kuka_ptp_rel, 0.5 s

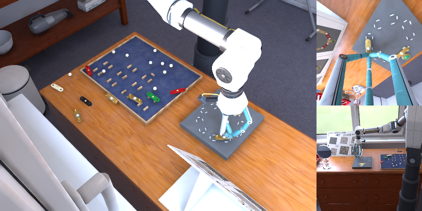R joints 38 37 -45 75 56 -79 -95, 626 -328 60, 9 14 -99, -45 89 8, 1, tips 0 -8 199, 6 3 199, -5 3 199. Torso joints 548. Base. Camera 998 -736 837, -58 24 -78, 42 91 -3

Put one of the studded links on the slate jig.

PTP_REL {A1 4.02, A2 -4.75, A3 -4.09, A4 -6.70, A5 -3.79, A6 -4.67, A7 4.06}
GRIP(0.0)
SET_thumb({thumb_x 0.0, thumb_y 1.6, thumb_z -0.5})
